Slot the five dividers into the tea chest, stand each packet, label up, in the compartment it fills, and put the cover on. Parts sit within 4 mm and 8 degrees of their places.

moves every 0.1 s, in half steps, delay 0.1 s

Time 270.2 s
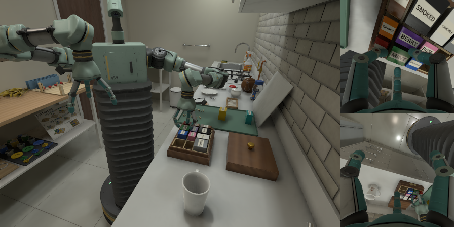C526 R432560403500600500549500587142t500418646i571541646m429541646e362511403 L526608446501600497564497423054t500537646i528484646m468483646e573560498

hold
Li503499501m500500501
hold
L504488507500506500500i503498501
L513476516500512500500
L533470532500522500500
L553470549500530500500i502498500m499499500
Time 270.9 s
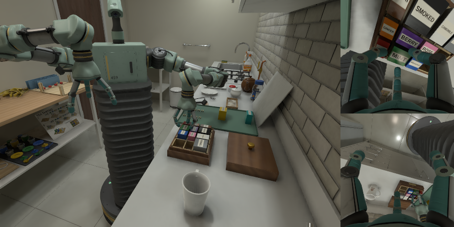C526 R432560403500600500549500587142t500418646i571541646m429541646e362511403 L526607447501600497562497422055t500537646i530483646m469483646e574560499

L574480568502538499500
L589488584502542499500t500501500i501499500
L598492593502544499500
L604494599500544500500m500499500
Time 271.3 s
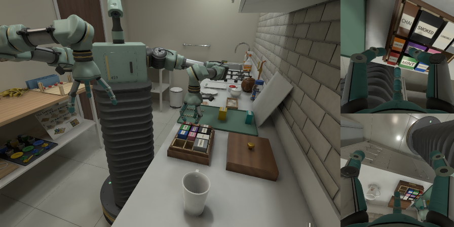C526 R432560403500600500549500587142t500418646i571541646m429541646e362511403 L536604455500600497547497412058t500537646i532482646m468482646e578552513

L606496598500544500500
L606496598500544500500
L606496598501544497500
L606494598501544497500
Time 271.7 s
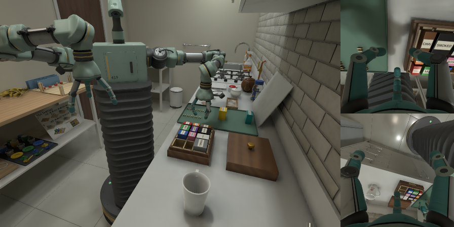C526 R432560403500600500549500587142t500418646i571541646m429541646e362511403 L555603472500600498522498402058t500538646i532482646m468481646e576532542

L606494598501544497500
L606494598502544499500
L601496594502544499500
L596496588502544499500
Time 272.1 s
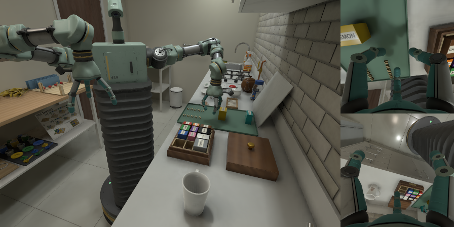C526 R432560403500600500549500587142t500418646i571541646m429541646e362511403 L572603487500600499498499400058t500538646i532482646m468481646e569518555

L584496578502544499500
L572496568502544499500
L559500557502538499500e489490517
L547508547502530499500e493496513
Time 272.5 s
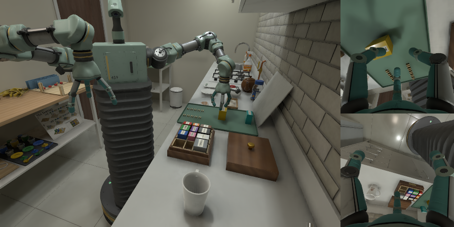C526 R432560403500600500549500587142t500418646i571541646m429541646e362511403 L584603498500600500478500403058t500538646i532482646m468481646e566514559

L534510534
L522508525499510498500
L512504514
L504502507
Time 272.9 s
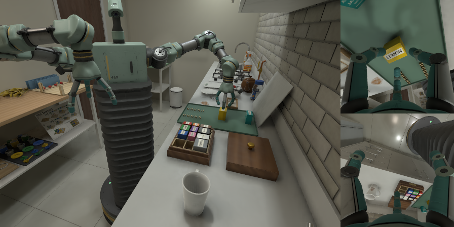C526 R432560403500600500549500587142t500418646i571541646m429541646e362511403 L591605504500600501465501406058t500538646i532482646m468481646e565513561

L499502503
hold
hold
hold
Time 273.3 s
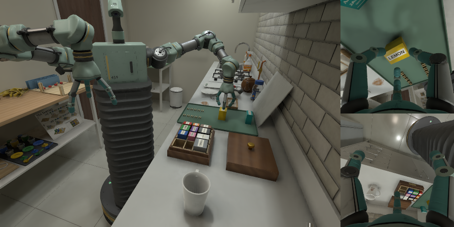C526 R432560403500600500549500587142t500418646i571541646m429541646e362511403 L592606505500600500464500407058t500538646i532482646m468481646e565513561

L497514504
L496530505
L496540505
L496538505
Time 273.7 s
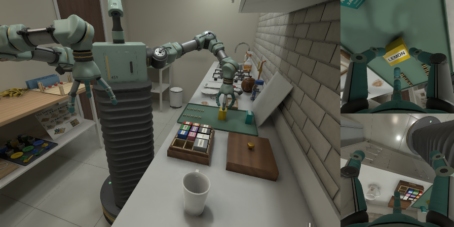C526 R432560403500600500549500587142t500418646i571541646m429541646e362511403 L592608505500600500464500407058t500538646i532482646m468481646e565514561

L497524504
L497512504
hold
hold
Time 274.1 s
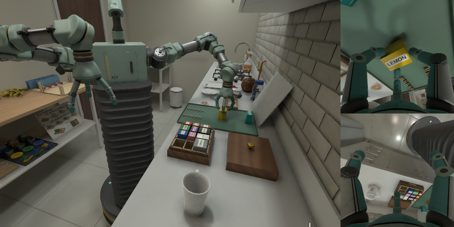C526 R432560403500600500549500587142t500418646i571541646m429541646e362511403 L591613505500600500464500407058t500538646i532482646m468481646e566516559

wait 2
Lt500495500i496502500m504502500
hold
Lm504502500
Li496502500m504502500
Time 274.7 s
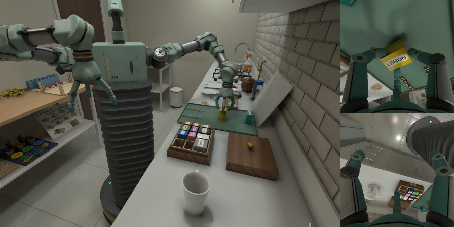C526 R432560403500600500549500587142t500418646i571541646m429541646e362511403 L591613505500600500464500407053t500534646i530483646m470482646e567516559

Lt500497499i497502499m503502499
Lt500493498i492505497m509505497
Lt500489497i487508495m514508495
Li487507495
Li487506496
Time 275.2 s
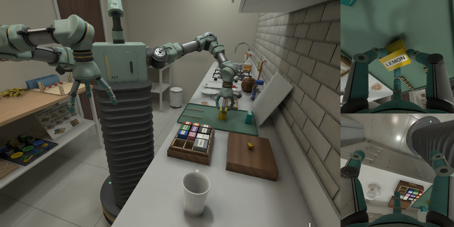C526 R432560403500600500549500587142t500418646i571541646m429541646e362511403 L591613505500600500464500407047t500531646i528485646m472484646e567516559

hold
Li487505496
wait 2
L498478501
L496456502
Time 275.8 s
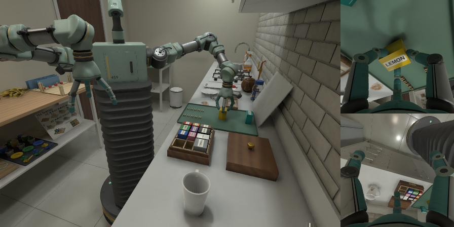C526 R432560403500600500549500587142t500418646i571541646m429541646e362511403 L591613505500600500464500407047t500531646i528485646m472484646e567516559

L495420498
L489394492498500501500e480466517
L476386476e483468511
L460396458i487504496m514506495e493478499
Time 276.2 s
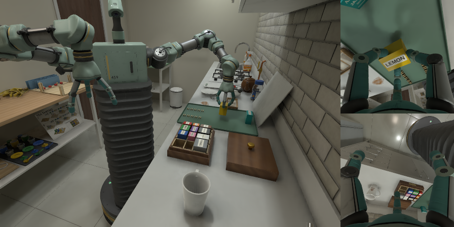C526 R432560403500600500549500587142t500418646i571541646m429541646e362511403 L591599504500600500464500407047t500531646i528485646m472484646e563510562

L437424431501500502500e512496476
L419452409e530518457
L406476393e546544437
L398490386500498500500
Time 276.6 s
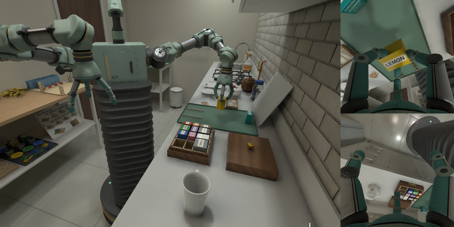C526 R432560403500600500549500587142t500418646i571541646m429541646e362511403 L582590494500600500464500407047t500530646i527484646m472484646e564509560

L395494386500498500500
L394496384
L394498384
L395500386
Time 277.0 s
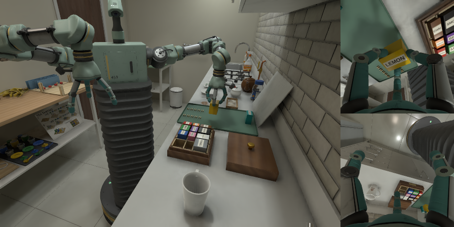C526 R432560403500600500549500587142t500418646i571541646m429541646e362511403 L566589476500600501465501406047t500530646i527484646m472484646e573520547

L395500386i486504496m515505495e524686325
L394498384501496502500e506638312
L392496380e493578310
L392494380e481532313
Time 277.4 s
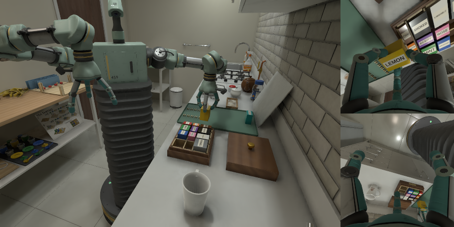C526 R432560403500600499549501587142t500418646i571541646m429541646e362511403 L551590458499600500466500406047t500530646i528484646m472484646e578548523

L393494382e474502326
L394494384499500498500e467486337
L400496390e460476350
L405496396e453484362
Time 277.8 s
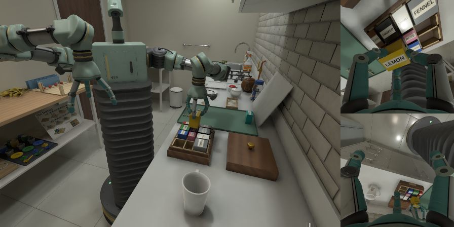C526 R432560403500600500549500587142t500418646i571541646m429541646e362511403 L534590439500600501467501406047t500530646i528484646m472484646e575551496

L416496409e451486381
L426498419498498501500e451488397
L441508434e459492422
L453516448e464504440
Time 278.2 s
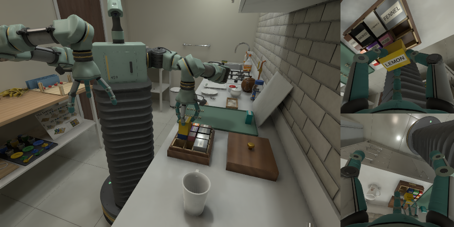C526 R432560403500600500549500587142t500418646i571541646m429541646e362511403 L521590424500600501467500406047t500530646i528484646m472484646e568548476

L465522464
L477522478
L487514489
hold
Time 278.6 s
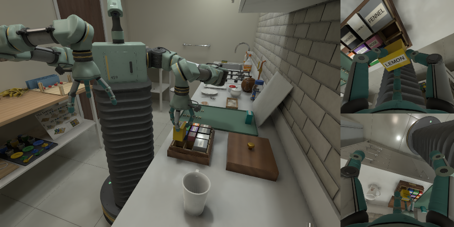C526 R432560403500600500549500587142t500418646i571541646m429541646e362511403 L516594417499600500468500405047t500530646i528484646m472484646e563550468

hold
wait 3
Lt500494498i485504496m515505495
hold
hold
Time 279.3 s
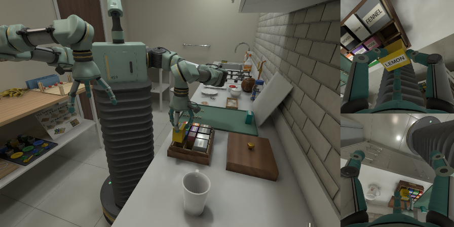C526 R432560403500600500549500587142t500418646i571541646m429541646e362511403 L516594417499600500467500405047t500530646i528484646m472483646e563550468

hold
L499500503501496497500
L500502500502494495500
L500506500i484504495
L500508500501496497500
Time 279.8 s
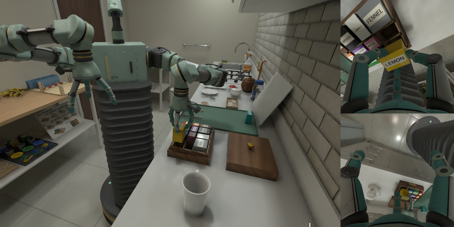C526 R432560403500600500549500587142t500418646i571541646m429541646e362511403 L516595417501600500469501405047t500530646i528484646m472483646e562550467

L498510501
L499512503
L499514503i484504495
L499514503t500495498
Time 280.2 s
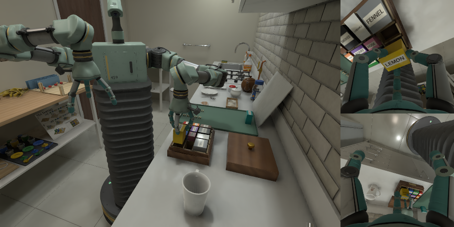C526 R432560403500600500549500587142t500418646i571541646m429541646e362511403 L516596417501600501470501404047t500530646i528484646m472483646e562551467

L499514503
L498512501m515505495
L498512501
L498512501
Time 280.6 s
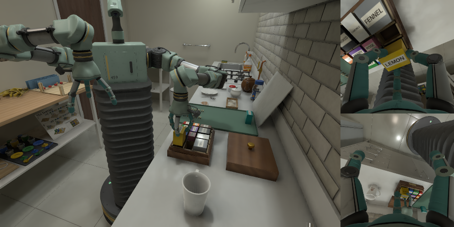C526 R432560403500600500549500587142t500418646i571541646m429541646e362511403 L516599417501600501470501404047t500530645i528484646m472483646e562553468

L497514504
L497514504t500495499
L497514504
L499512503
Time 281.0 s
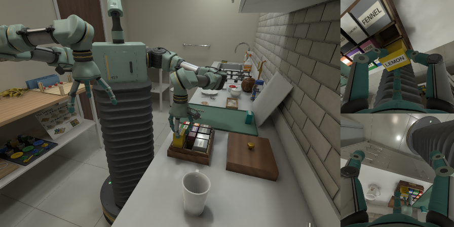C526 R432560403500600500549500587142t500418646i571541646m429541646e362511403 L516601417501600501470501405047t500530645i528484646m472483646e562554468

L499512503
L499512503
L499514503i483504494
L498514501
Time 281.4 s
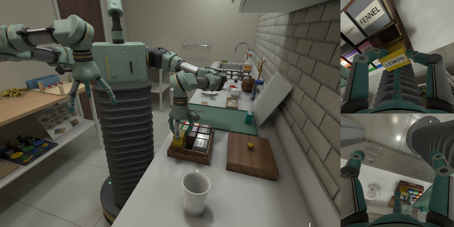C526 R432560403500600500549500587142t500418646i571541646m429541646e362511403 L516604417501600501470501405047t500530646i528484646m472483646e562556468

L498514501m515504495
L498512501i485503495
L499512503
L499512503
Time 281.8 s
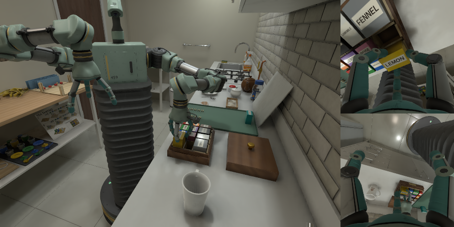C526 R432560403500600500549500587142t500418646i571541646m429541646e362511403 L516606417501600501470501404047t500530646i527483646m472483646e562557469

L499514503t500496499m516504495
L499514503i484504495
L499514503
L498512501i485504495
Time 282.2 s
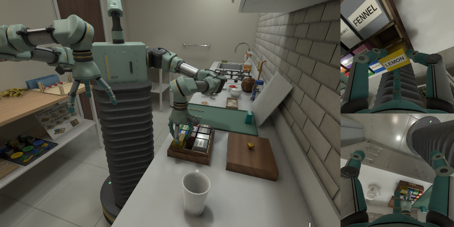C526 R432560403500600500549500587142t500418646i571541646m429541646e362511403 L516609417501600501470501404047t500530646i527483646m472483646e561558469

L498512501
hold
L497504504
hold
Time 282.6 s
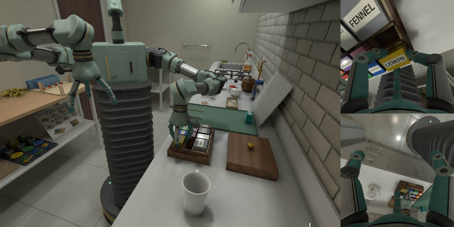C526 R432560403500600500549500587142t500418646i571541646m429541646e362511403 L516611417501600501470501404047t500530646i527483646m472483646e561560469

Li485503495
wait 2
Lt500498500i492502498m509502498
Lt500499500i499500500m501500500
Lt500501500i501499500m499499500
Lt500503500i502499500m498499500
Lt500504500i503498500m497498500
hold
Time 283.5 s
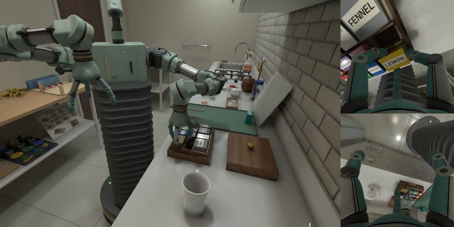C526 R432560403500600500549500587142t500418646i571541646m429541646e362511403 L516612417501600501470501405052t500532646i530482646m470482646e561560469

hold
Lt500503500
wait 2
Lt500501500i501500500
Lt500501500
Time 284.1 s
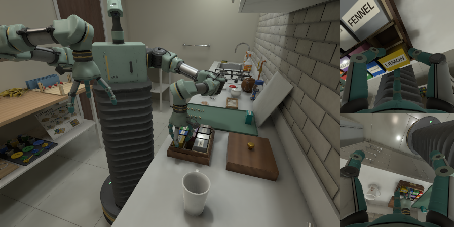C526 R432560403500600500549500587142t500418646i571541646m429541646e362511403 L516612417501600501470501405059t500537646i532481646m468481646e561560470

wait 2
L501482502t500496500i496502500m504503500
L505464506
L522450516t500496500
L541448531t500496500i497502500m504502500
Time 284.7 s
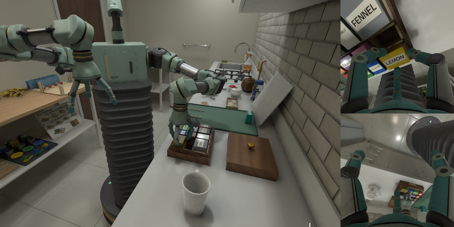C526 R432560403500600500549500587142t500418646i571541646m429541646e362511403 L517609417501600501470501405052t500534646i529483646m470483646e561559469

L570460547t500498500
L592476565t500494499i493505498m507504498e552480590
L611488575t500499500i499501500m501501500e553486610
L620494582500502500500t500495498i494504498m506504498
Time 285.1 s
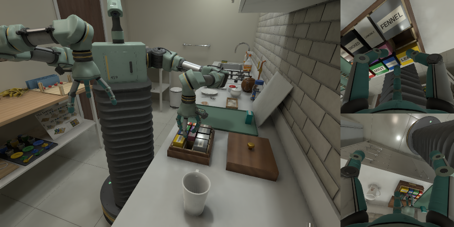C526 R432560403500600500549500587142t500418646i571541646m429541646e362511403 L527603424501600500470501404042t500530646i525486645m475486646e567554477

L623496585t500502501i502499501m497499501
L624496586
L624496586500500500500
L624496586
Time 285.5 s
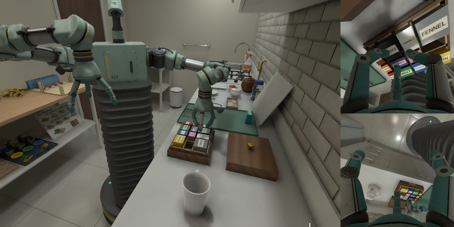C526 R432560403500600500549500587142t500418646i571541646m429541646e362511403 L547603437501600501469501405043t500530647i525486646m474486646e575551497

L624496586498500501500
L626496585
L626496585
L626496585
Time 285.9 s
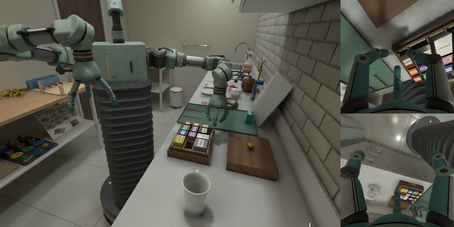C526 R432560403500600500549500587142t500418646i571541646m429541646e362511403 L566603450501600500469500405045t500531647i526485646m473485646e578545517

L623496585500502500500
L623494585
L623494585
L624494586
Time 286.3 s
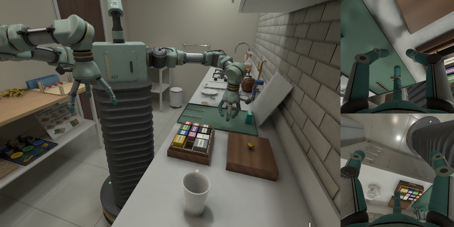C526 R432560403500600500549500587142t500418646i571541646m429541646e362511403 L586603463500600500469500405045t500531647i526485646m473485646e578539531

L624496586
L624496586499500498500
L620496582
L610496576
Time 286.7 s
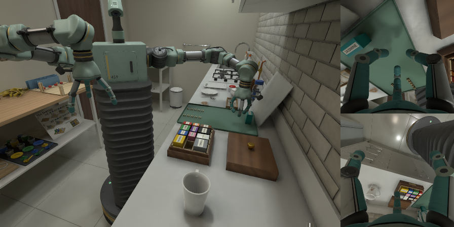C526 R432560403500600500549500587142t500418646i571541646m429541646e362511403 L606603475500600500468500405045t500531647i526485646m473485646e577535539

L597496569499502498500
L583496560
L568502548
L554508539
